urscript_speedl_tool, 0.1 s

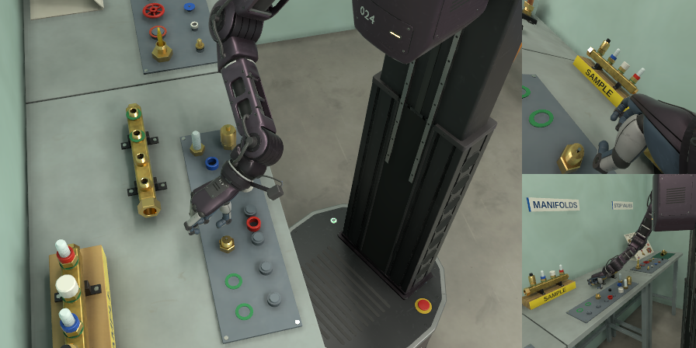R -101 1062 651, -17 96 -21, -84 -26 -47, 23, tips 13 15 90, 14 63 91, 5 37 62, -8 34 55, -18 33 50. Base. Camera 1123, 0 80 60, 100 0 0

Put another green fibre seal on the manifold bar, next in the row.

speedl(in_tool([0.198, 0.000, 0.050, 0.66, -0.21, -0.61]), a=5)
rq_move(182)
set_thumb([0.000, 0.000, 0.000])
set_index([0.000, 0.000, 0.000])
set_middle([0.000, 0.000, 0.000])
set_ring([0.000, 0.000, 0.000])
set_little([0.000, 0.000, 0.000])
set_base([0.000, 0.000, 0.00])
